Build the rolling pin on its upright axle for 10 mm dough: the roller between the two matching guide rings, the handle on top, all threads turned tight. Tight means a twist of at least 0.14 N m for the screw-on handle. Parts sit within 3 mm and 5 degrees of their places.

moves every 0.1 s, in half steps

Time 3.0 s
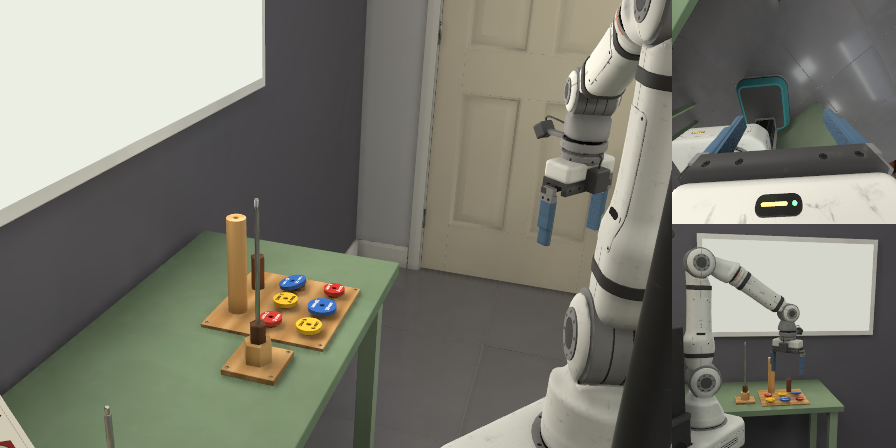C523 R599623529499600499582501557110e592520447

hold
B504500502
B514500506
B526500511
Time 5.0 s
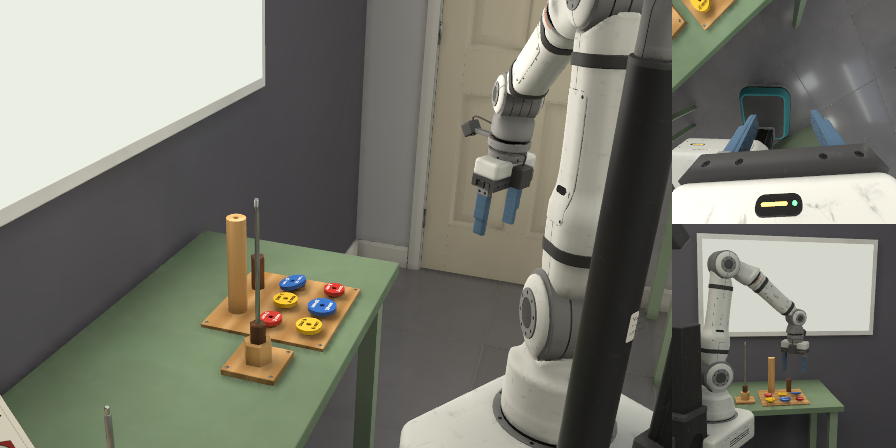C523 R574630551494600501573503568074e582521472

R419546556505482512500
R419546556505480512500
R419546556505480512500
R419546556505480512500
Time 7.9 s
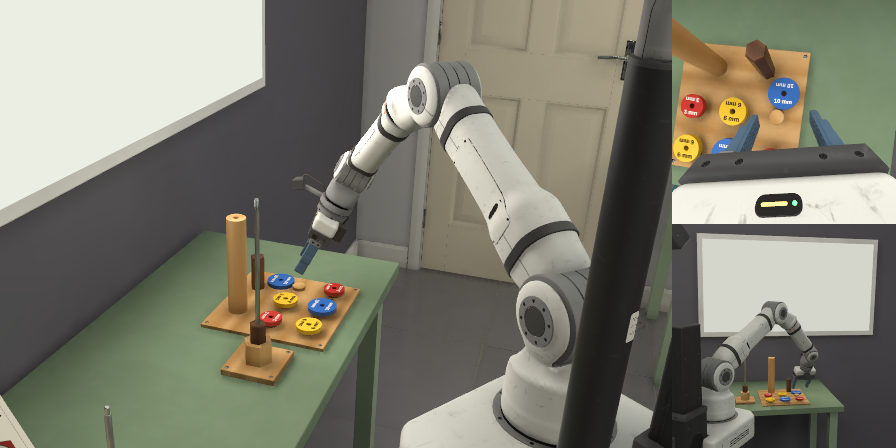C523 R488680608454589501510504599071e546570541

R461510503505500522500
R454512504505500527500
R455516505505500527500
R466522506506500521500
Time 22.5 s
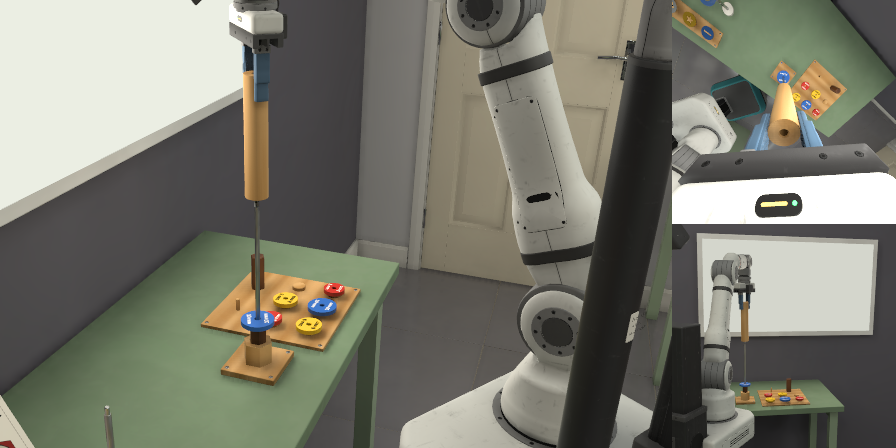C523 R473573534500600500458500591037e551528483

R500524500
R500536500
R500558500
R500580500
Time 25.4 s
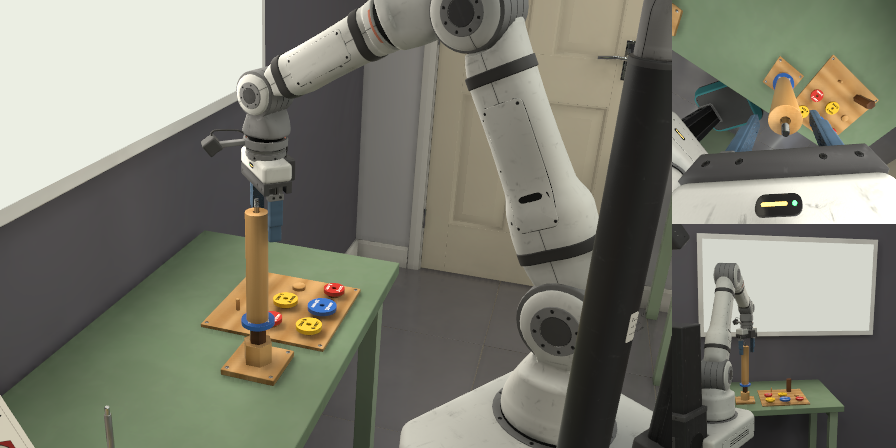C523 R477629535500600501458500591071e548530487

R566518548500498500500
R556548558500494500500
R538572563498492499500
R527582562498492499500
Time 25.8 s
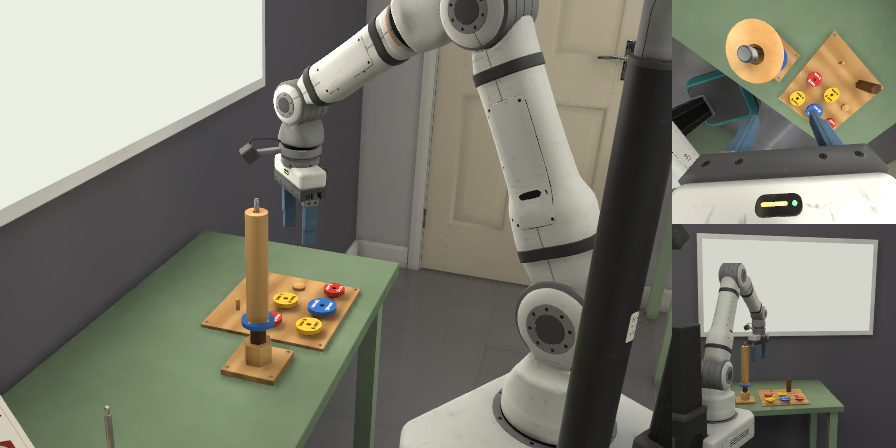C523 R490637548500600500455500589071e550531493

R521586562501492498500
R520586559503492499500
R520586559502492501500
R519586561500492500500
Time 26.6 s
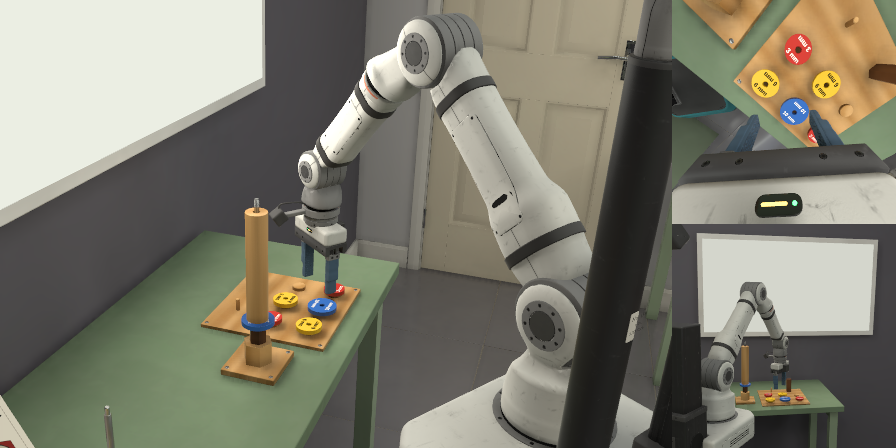C523 R499674574500600500445500583071e540550520

R511550537
R507530521502498501500
R505512509
hold
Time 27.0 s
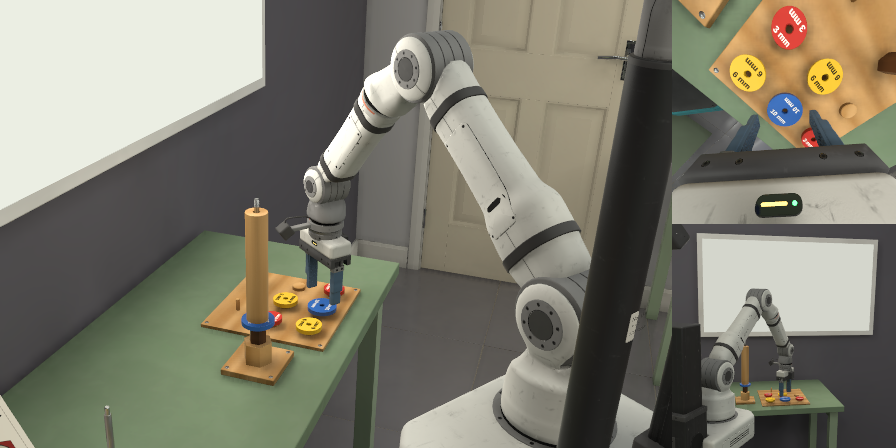C523 R501682579499600500443500582071e539556526

hold
hold
hold
R498508499
R498518499
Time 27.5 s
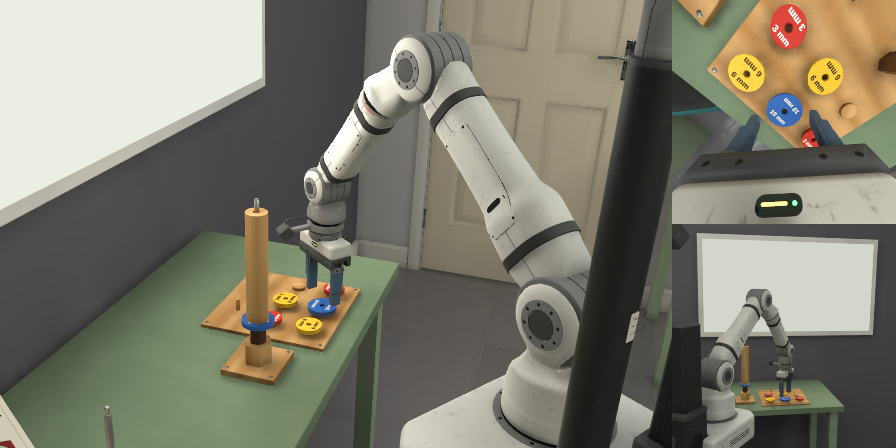C523 R501683579499600500443500582071e539556526

R498528499
R499532502
R500530500
R500522500
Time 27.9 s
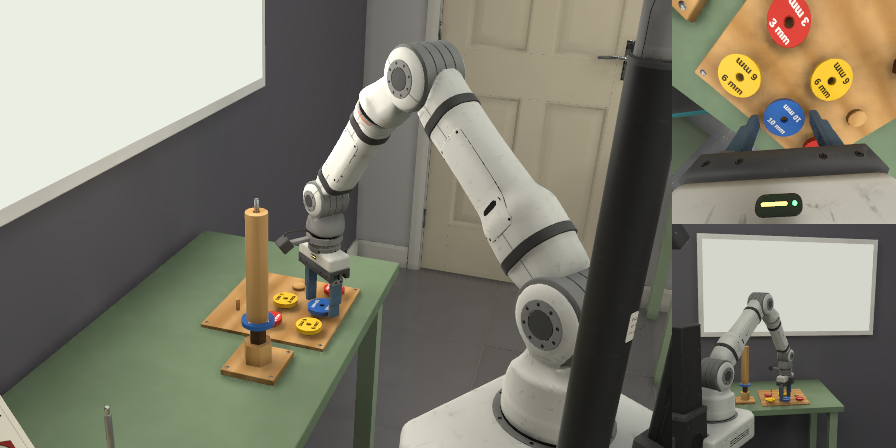C523 R500689579500600500443500582071e537560528

R500512500
R500504500
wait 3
R500500500500500500474
hold
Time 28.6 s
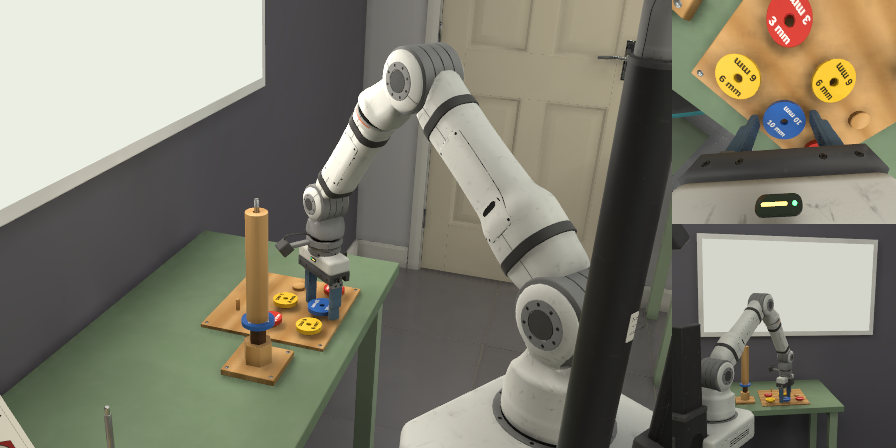C523 R500690579499600500443500582071e536561529

hold
hold
hold
hold
R500496500
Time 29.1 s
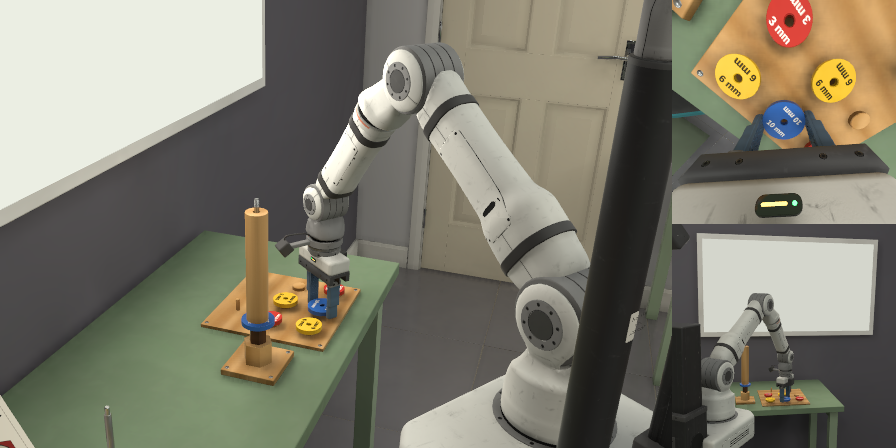C523 R500690579499600500443500582056e536561529

R500486500
R499472497500498500500
R501448489500494500500
R499426479501488498500
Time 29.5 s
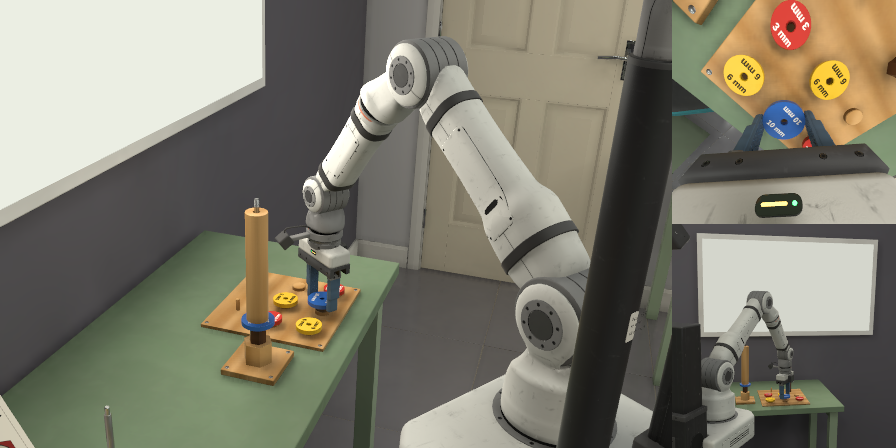C523 R500684578499600500441500581056e538557526

R499412466501480498500
R498406454498474499500
R499404451498470499500
R499404451500470500500
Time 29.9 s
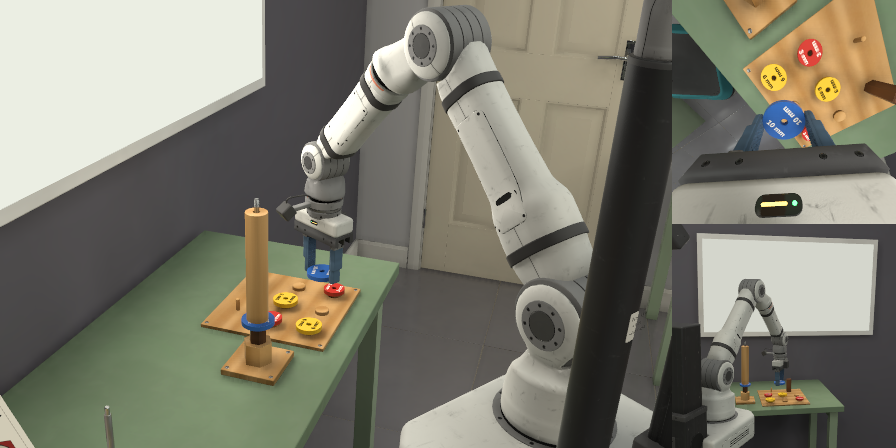C523 R500665570500600500428500569056e543544514

R497406452500470500500
R497406452498470499500
R497404452498470499500
R496406449500470500500
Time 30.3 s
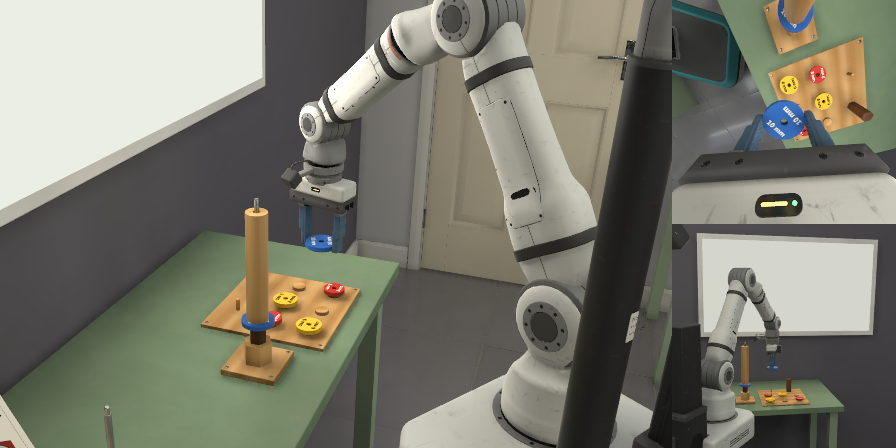C523 R499644560500600500414500551056e550533500

R492406447500468500500
R486408446498466499500
R481412444498466499500
R474418443500466500500
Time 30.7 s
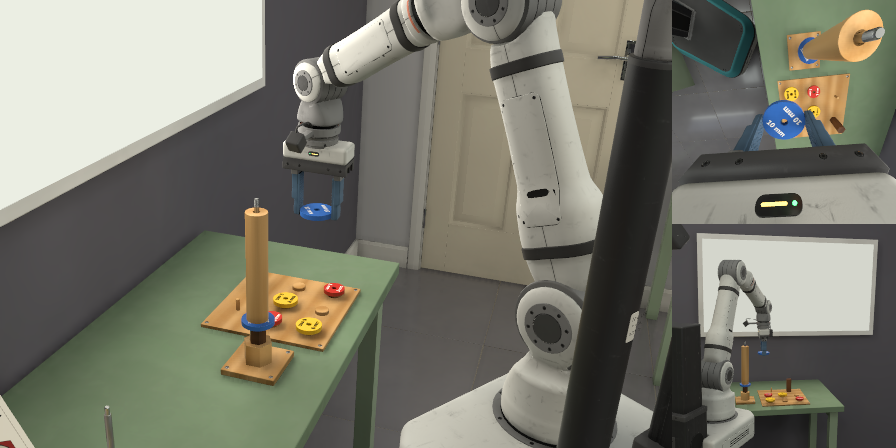C523 R496624548500600500404500529056e557527488

R467426440500464500500
R458438440500464500500
R449460444498466499500
R446480451498470499500
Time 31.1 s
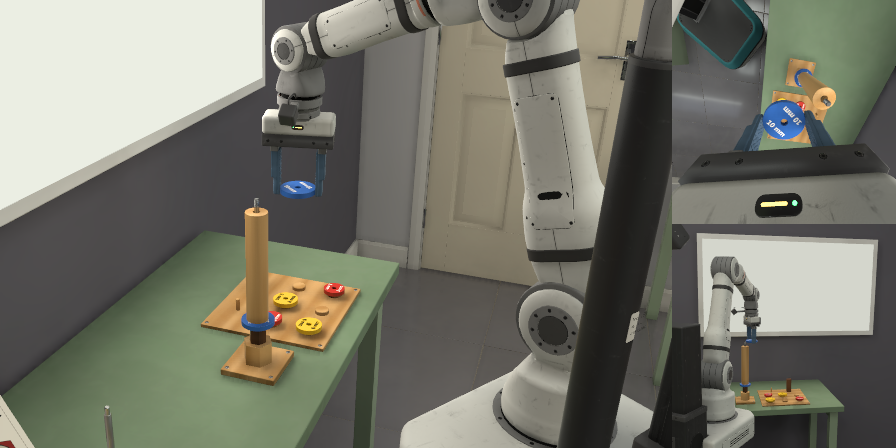C523 R488611535500600500400500503056e559525481

R455494465500478500500
R470502479500488500500
R486502491
R495502497499498502500
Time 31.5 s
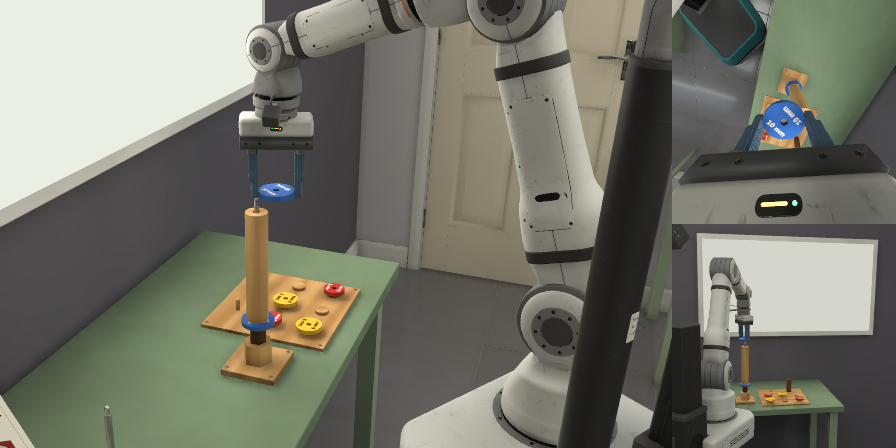C523 R481611530500600500400500492056e556525480

R500500500
hold
hold
hold
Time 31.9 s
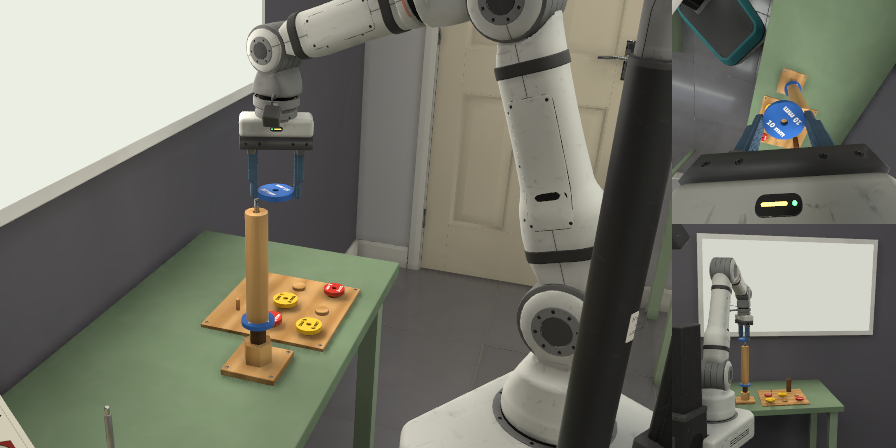C523 R481611530500600500400500491056e556525480

R494500504
R484502510
R470504516
R464506520
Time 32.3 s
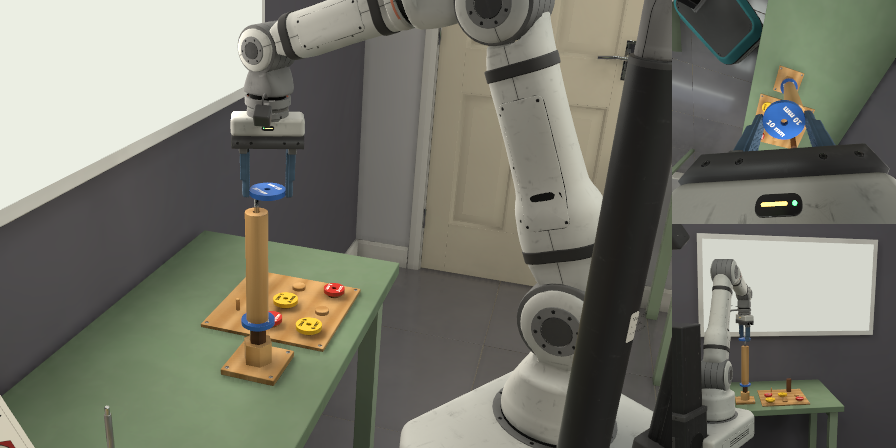C523 R476611532500600500400500491056e553527482

R470508516
R482512509
R492512503
R497512501
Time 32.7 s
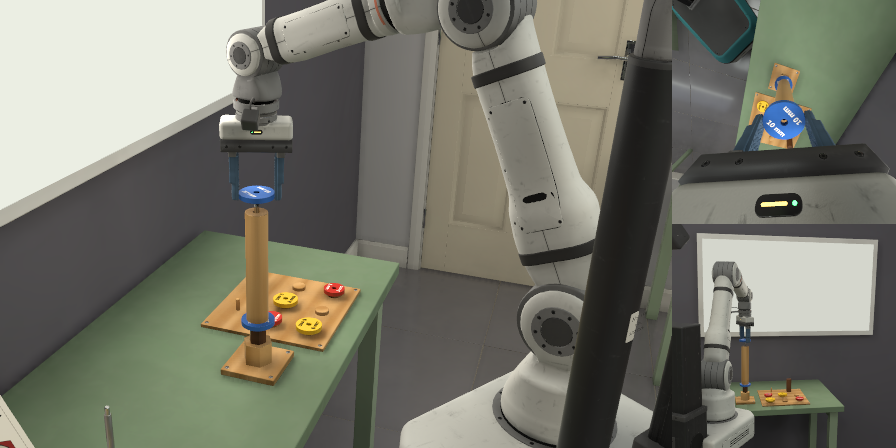C523 R473614534500600500400500491056e549529485

R500514500
R500516500
R500518500
R500520500
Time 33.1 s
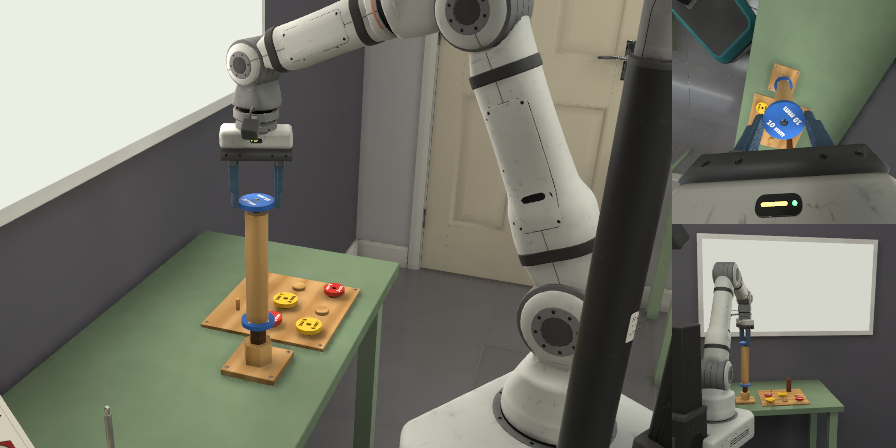C523 R473618534500600500400500491056e548529485

R500518500
R500514500
hold
R501502498
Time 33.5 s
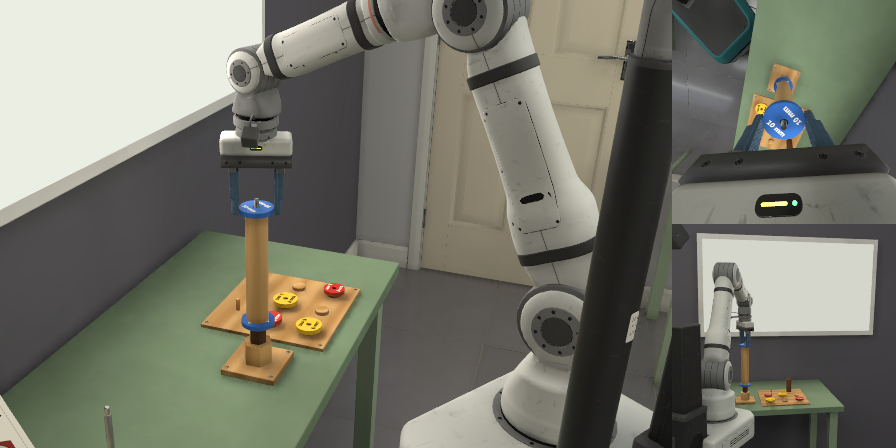C523 R473620534500600500400500491056e547530486

hold
hold
R500502500500500500515
hold
hold
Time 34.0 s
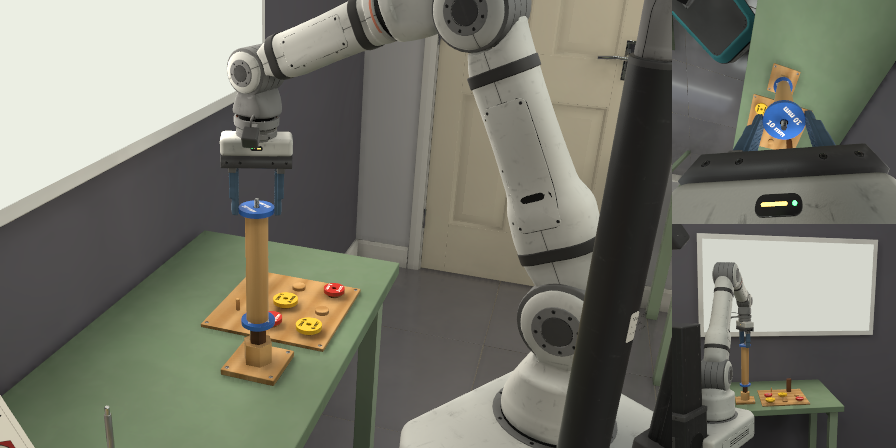C523 R473620534499600500400499491061e547530486

hold
hold
hold
R500496500
R500486500
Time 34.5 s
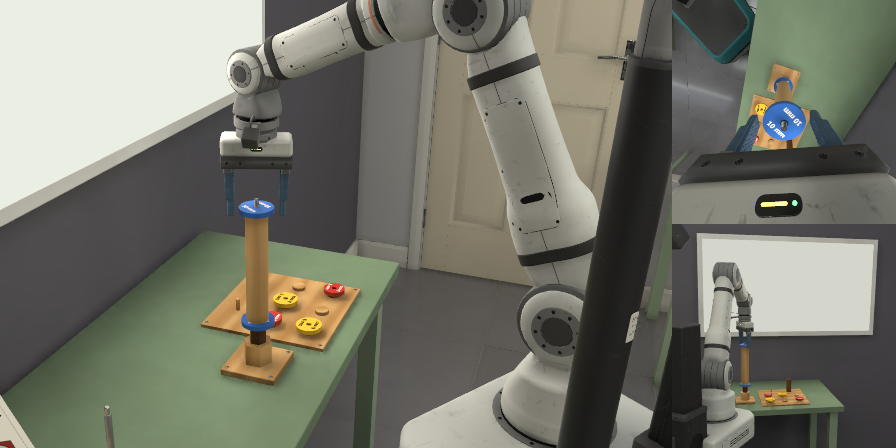C523 R473620534500600500400500491071e547530486

R500474504
R500466518
R498472537501498498500
R495510560
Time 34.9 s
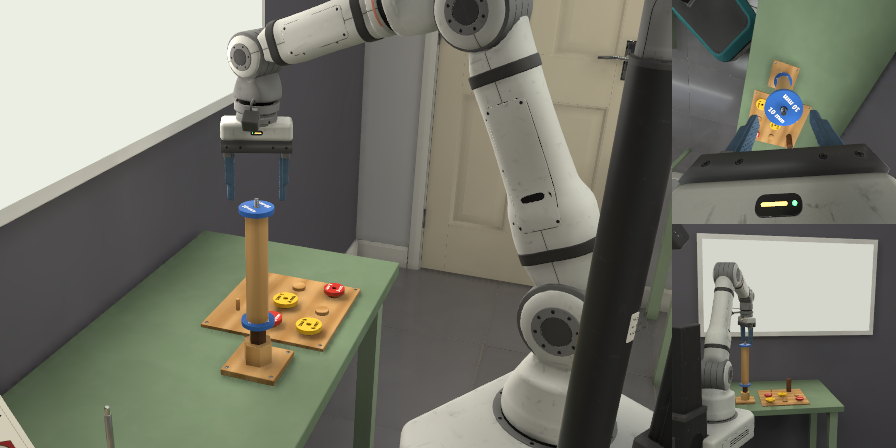C523 R473614538500600500400500491071e547530487

R491550578500496500500
R492572585500494500500
R492572585500494500500
R491570582500496500500
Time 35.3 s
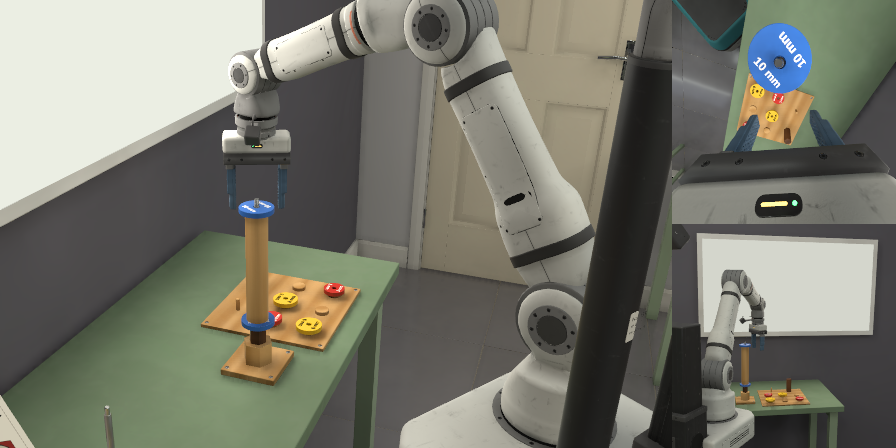C523 R471627555500600500401500487071e539538499

R491572582500496500500
R493572583502494501500
R493570583502494501500
R493570583502496501500
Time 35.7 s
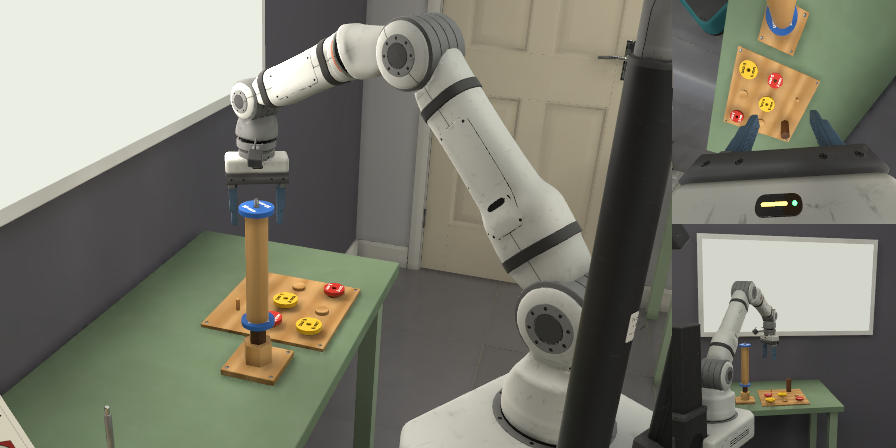C523 R469643573500600500401500484071e532550512

R491572582500496500500
R492572585500496500500
R493570583502496501500
R492566576502496501500
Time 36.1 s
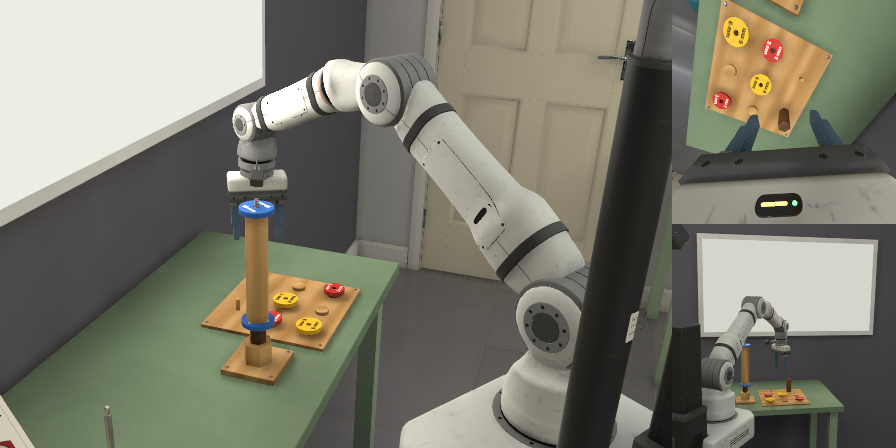C523 R467658591500600499402500481071e526567526

R492556567502496501500
R493542550502496501500
R499526530
R500510513
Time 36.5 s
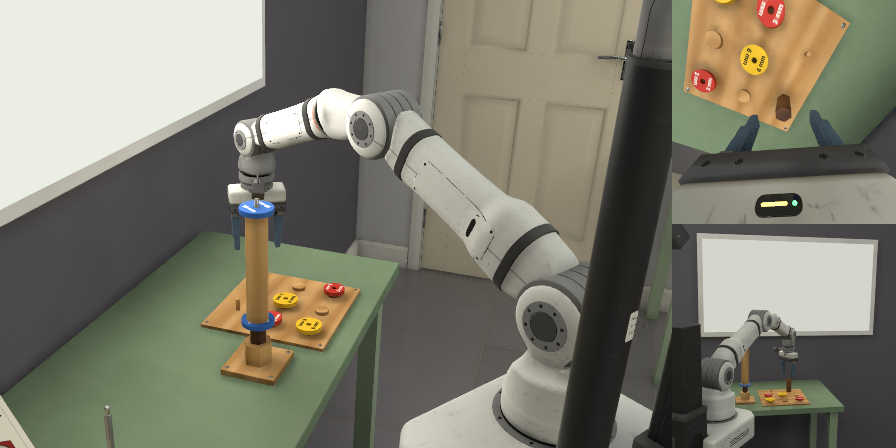C523 R466667601500600500402500478071e524581534

hold
hold
hold
hold
R500506500500500500470
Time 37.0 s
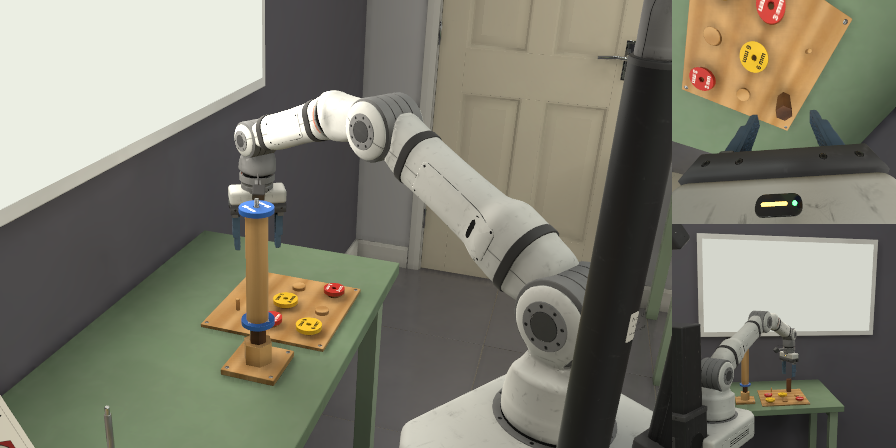C523 R466668602500600500402500478071e524581534

R499516502
R501534503
R501546503
R500552500
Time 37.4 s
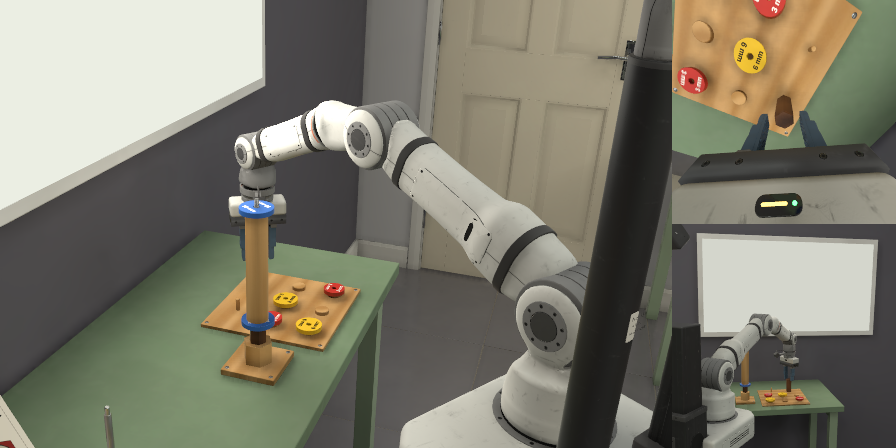C523 R466676603500600500402500478041e523585535

R500548500
R500538500
R500522500
R500510500
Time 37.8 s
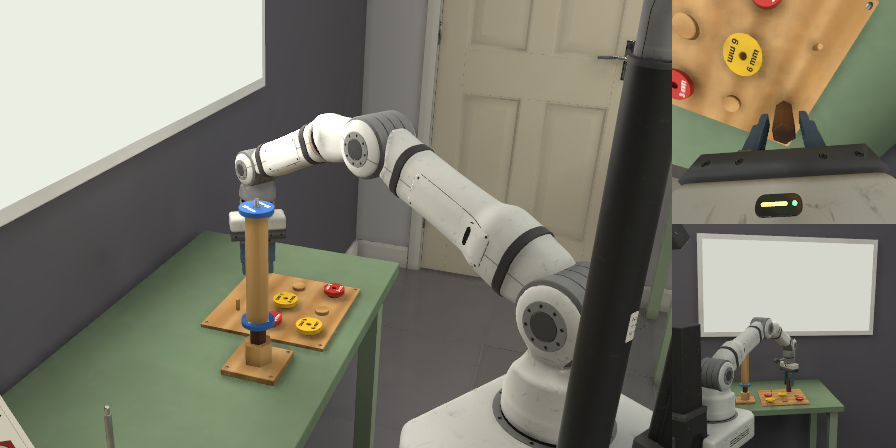C523 R466683603500600500402500478041e522589536

R500502500
hold
hold
R500498500500500500472
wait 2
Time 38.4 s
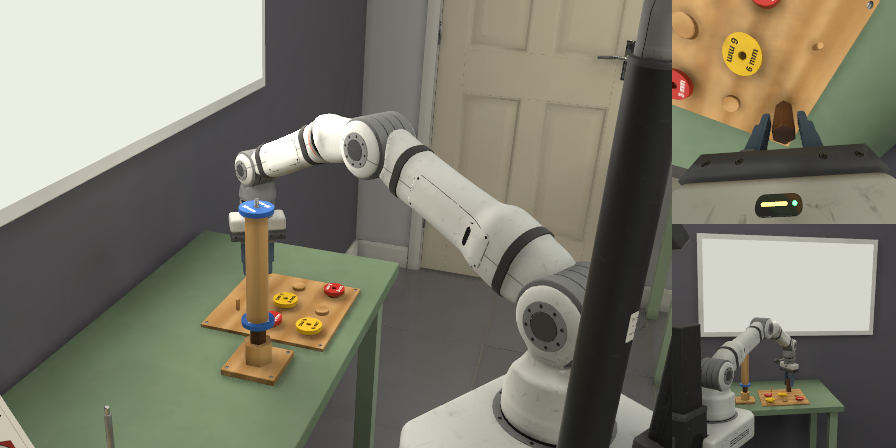C523 R466683603500600500402500478033e522590536

R501500498
hold
hold
R500492500
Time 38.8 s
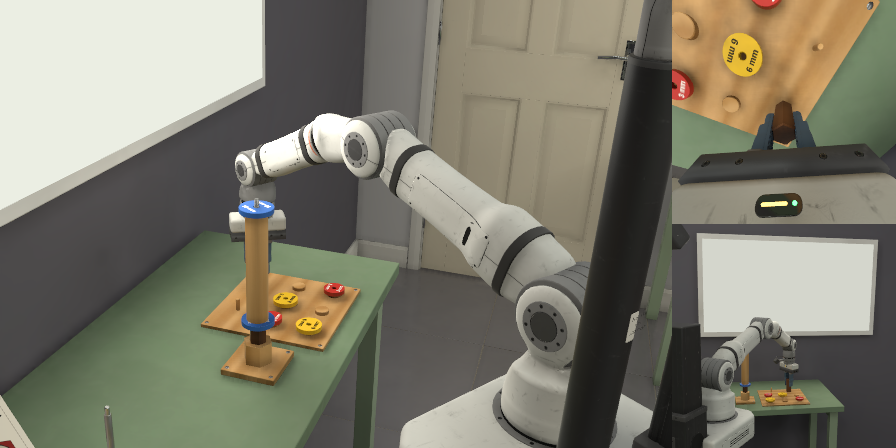C523 R466683603500600500402500478025e522589536

R500480500
R502458496
R503434490500498500500
R505414476500496500500
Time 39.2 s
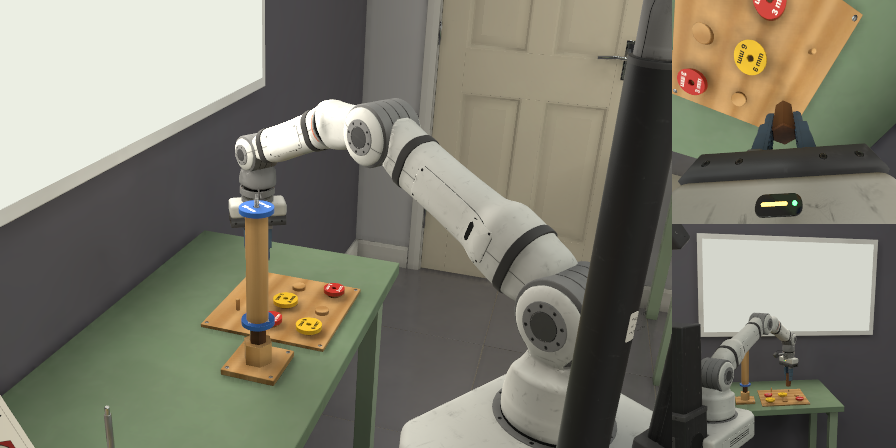C523 R466673602500600500403500477025e523584535

R508406457500492500500
R510404443500490500500
R511406436498490499500
R512406435498490499500
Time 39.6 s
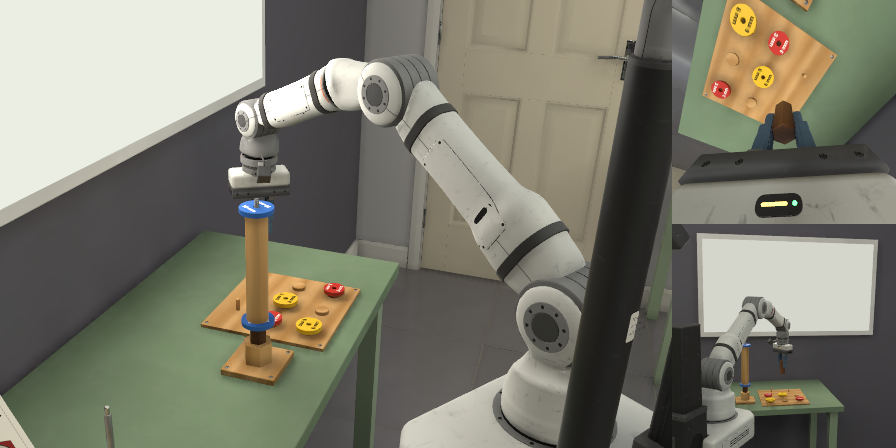C523 R468653590500600500404500470025e527565525

R514406435498490499500
R515406434500488500500
R513410433500488500500
R511410432498490499500
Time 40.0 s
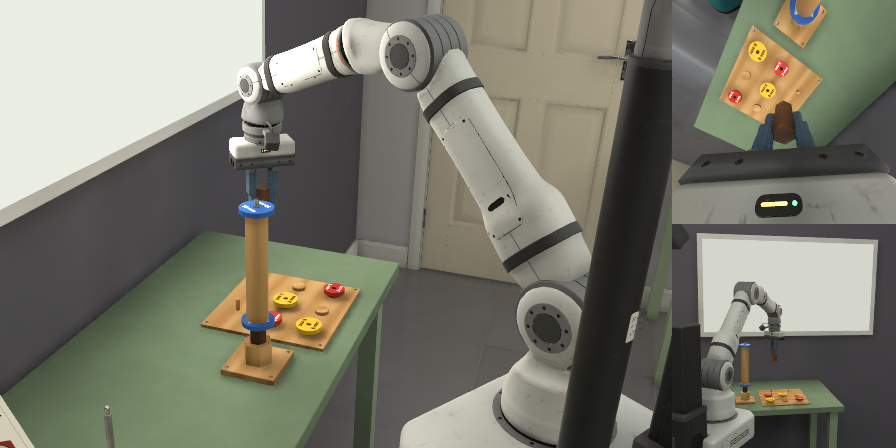C523 R471633575499600501407500463025e534549513

R512412430498490499500
R514416427500488500500
R515418423501488498500
R515422418498488499500
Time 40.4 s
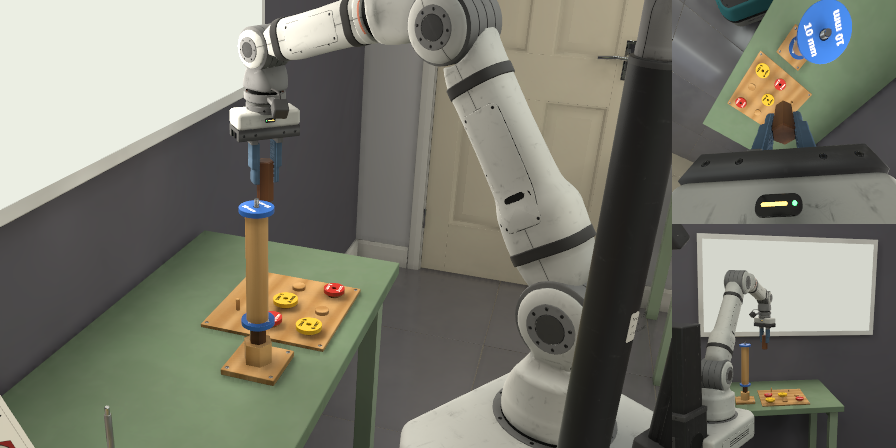C523 R474615559500600501411500455025e542537500

R515430414498488499500
R516440412498488499500
R516452412500490500500
R514470427500492500500
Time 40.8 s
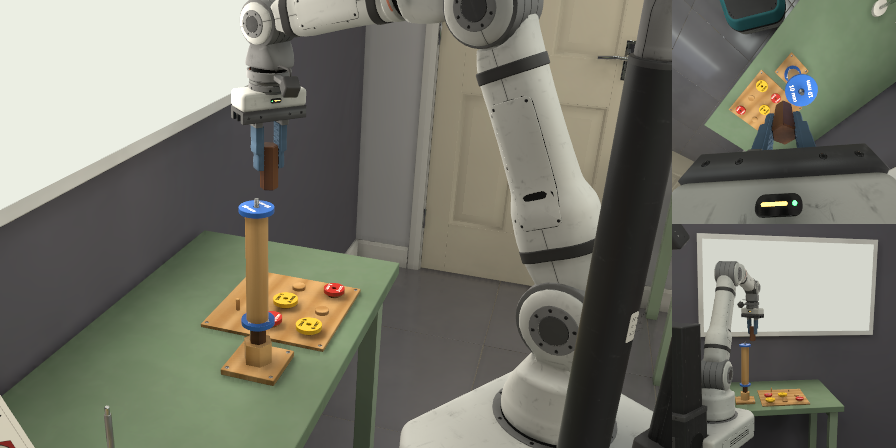C523 R477604543500600501414500448025e551529487

R510486447498494499500
R505496471
hold
hold
hold
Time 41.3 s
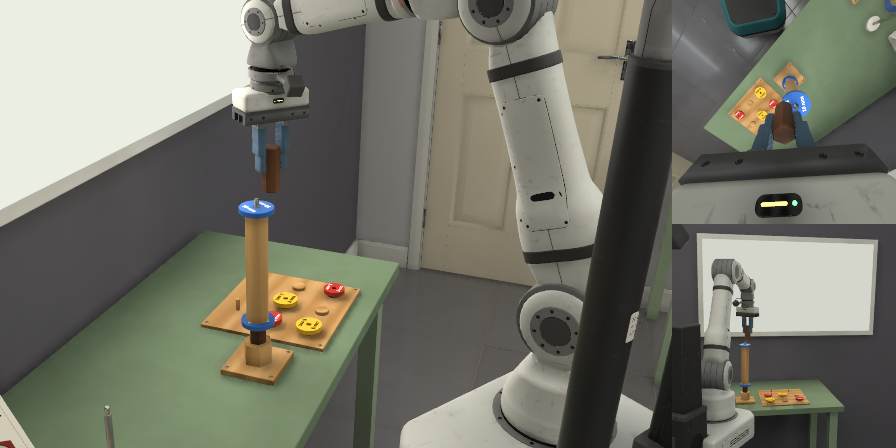C523 R479602536500600500416500446025e554526483

R487500498
R476502495
R472508493
R476512495
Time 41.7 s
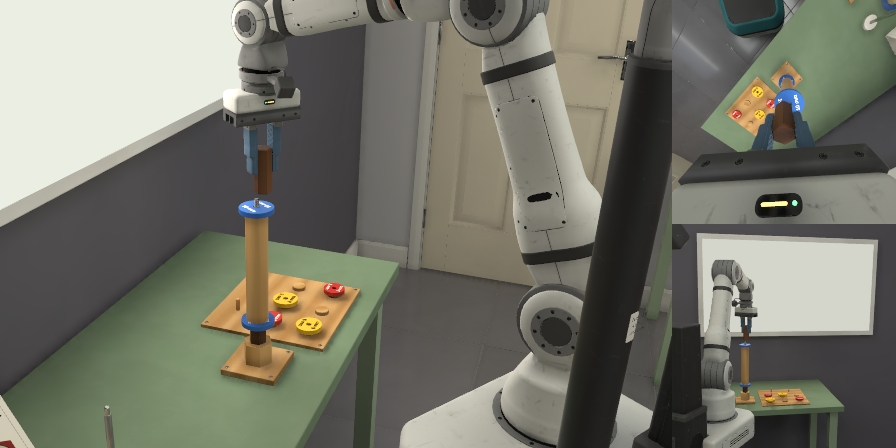C523 R475603535500600500416500446025e551528484

R486512497
R496512500
R500512500
R500512500
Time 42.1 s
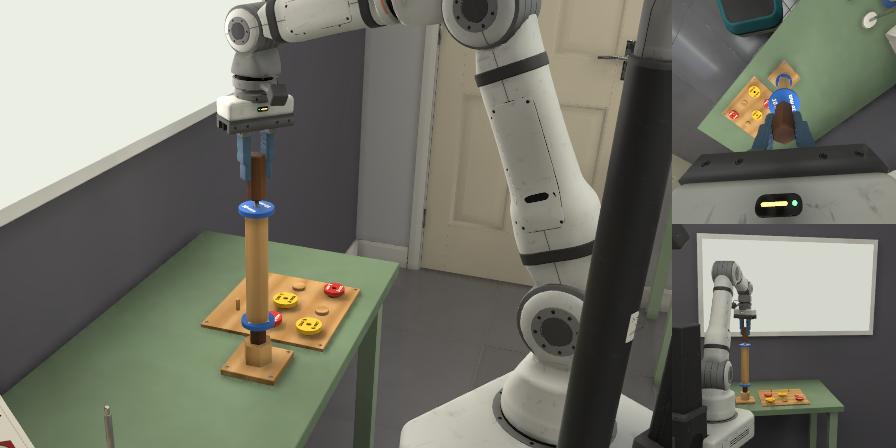C523 R473605534500600500416500446025e550528484

R500510500
R500508500
hold
R501502498
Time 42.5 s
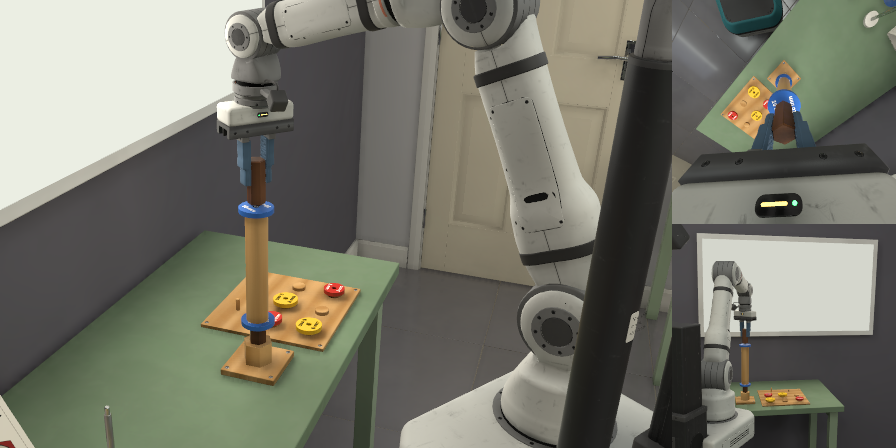C523 R473607534500600500416500446025e549528484

hold
hold
hold
hold
R500502500
hold
R500500500
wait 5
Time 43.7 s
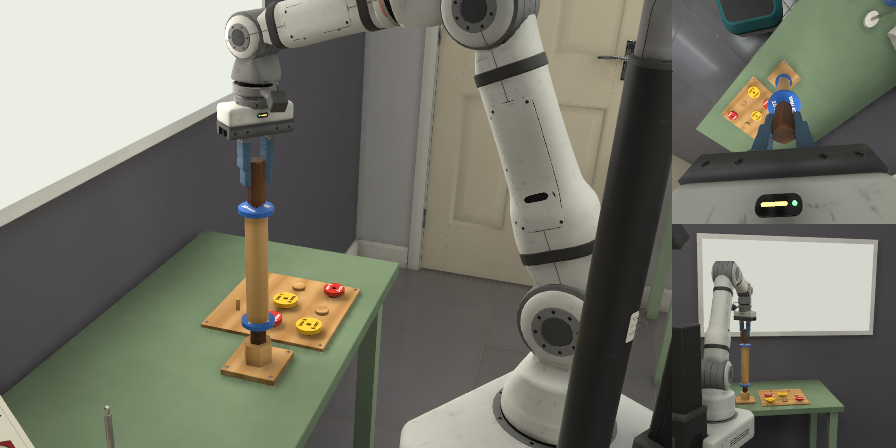C523 R473607534500600500416500446025e549528484

R500500500500544500500
R500500500500590500500
R500500500500608500500
R500500500499608502500
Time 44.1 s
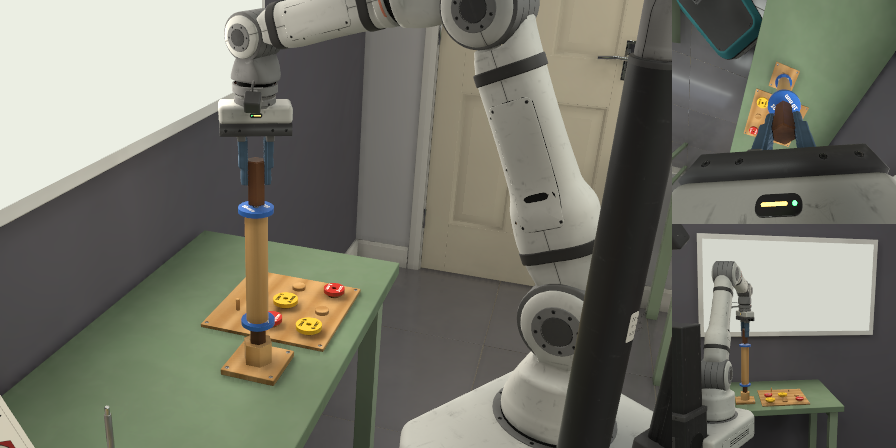C523 R473607534500600500400500495025e549528484

R500500500499608502500
R500500500499604502500
R500500500501580503500
R500500500501554503500
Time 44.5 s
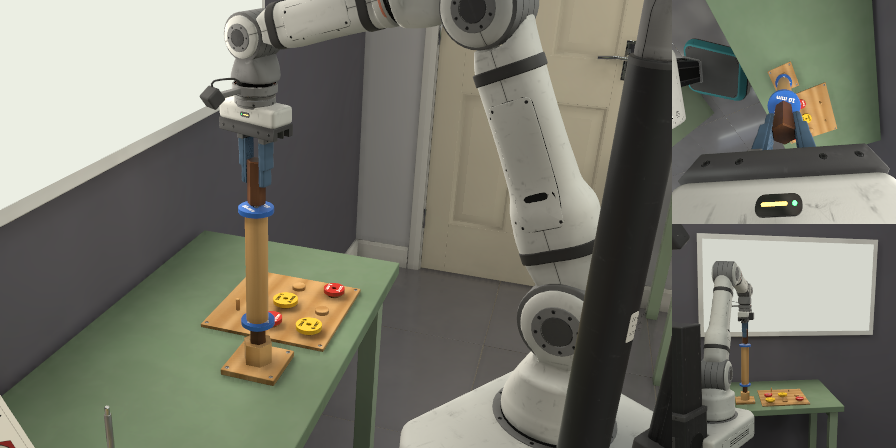C523 R473607534501600500421501562025e549528484

R498500499501540503500
R497500501501536503500
R497500501501534503500
R499500502501540503500
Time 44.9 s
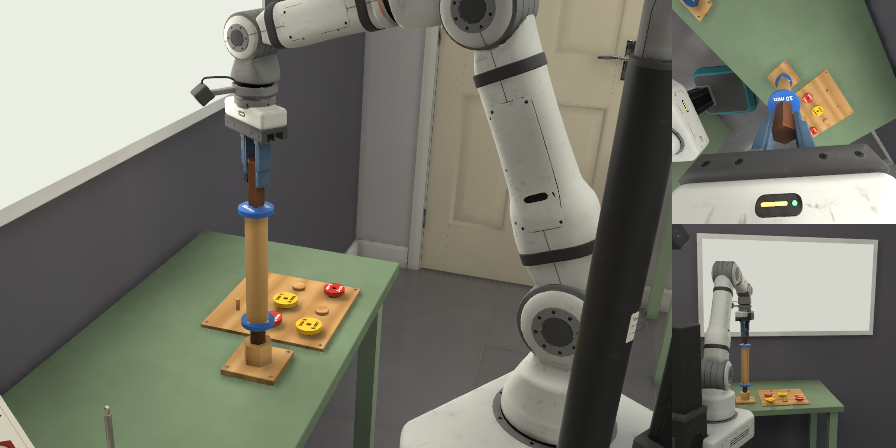C523 R473607534501600500442501581025e549529485

R500500500501566503500
R500500500501592503500
R497500501501606503500
R497500501501610503500
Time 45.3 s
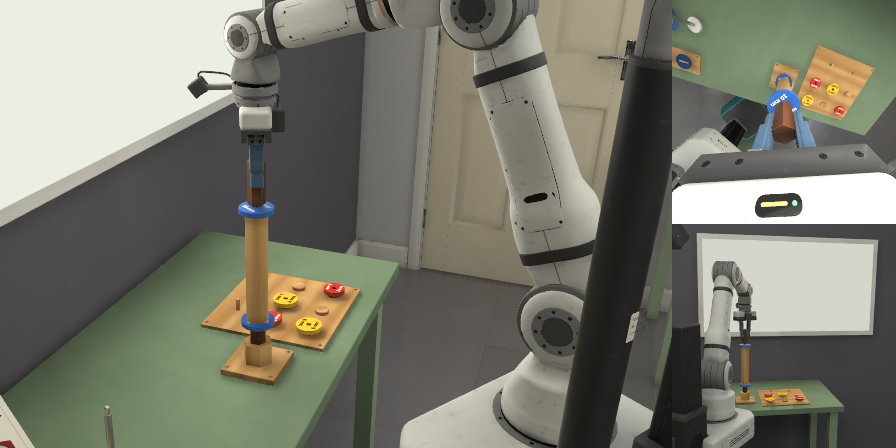C523 R473607534501600499499501600025e549529485

R499500502503610504500
R499500502503608504500
R499500502503608504500
R499500502501610503500
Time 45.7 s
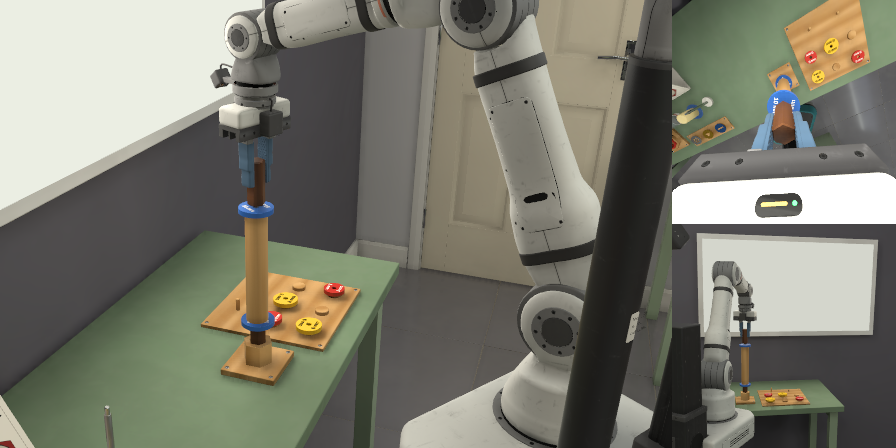C523 R473607534500600499571500570025e549529485

R500500500501610503500
R500500500502610501500
R500500500502608501500
R500500500501608503500
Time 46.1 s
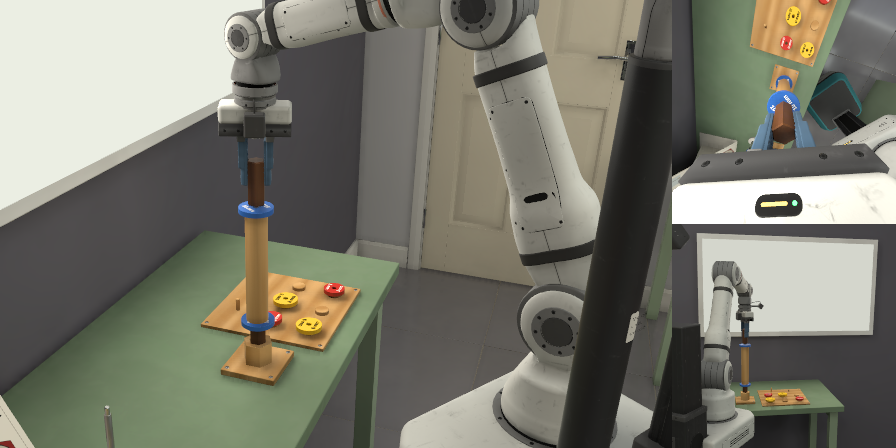C523 R473608534501600500600499497025e549528485

R500500500501610503500
R500500500501610503500
R499500502501610503500
R499500502501604503500
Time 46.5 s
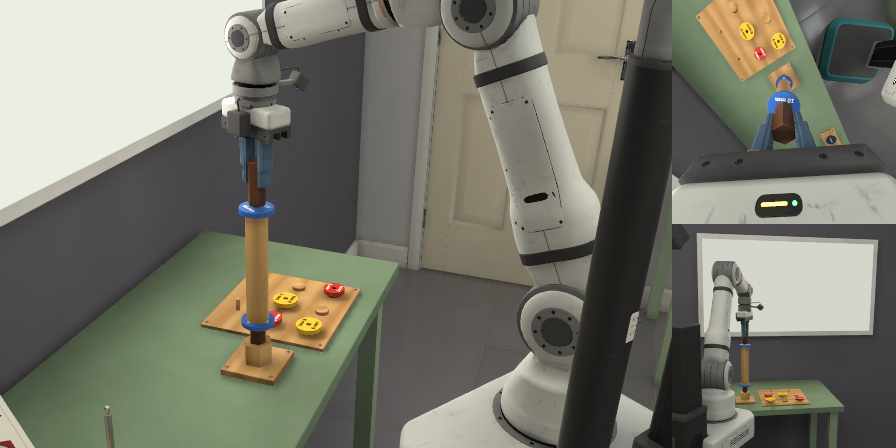C523 R473608534501600500566499425025e549528484

R499500502501578503500
R498500499503552504500
R498500499503540504500
R499500502501536503500
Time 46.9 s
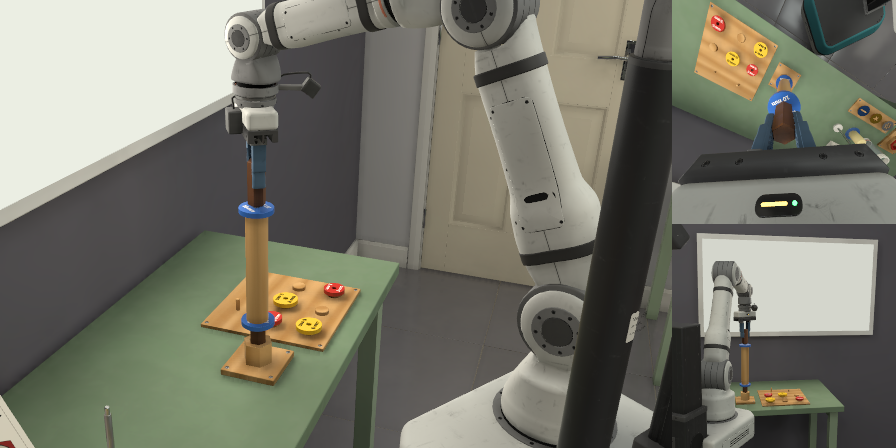C523 R473608534500600500526500403025e549528484

R499500502501536503500
R499500502501540503500
R498500499501566503500
R497500501501586503500
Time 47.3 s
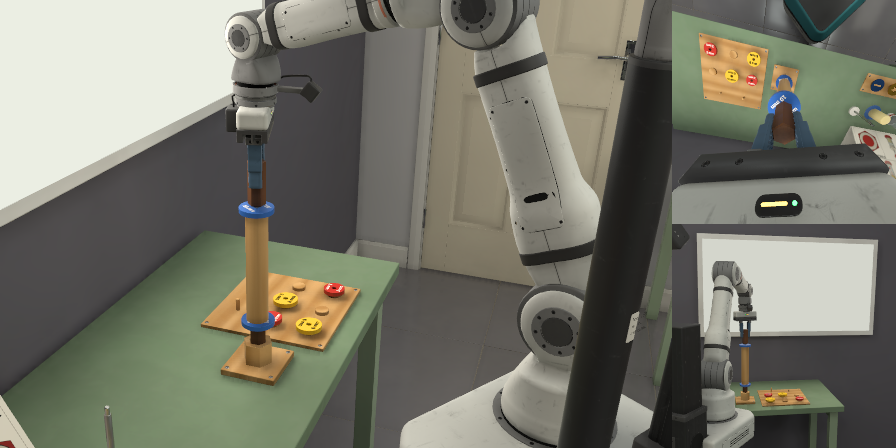C523 R473608534500600499491499400025e549528485

R499500502501562503500
hold
R500500500
hold
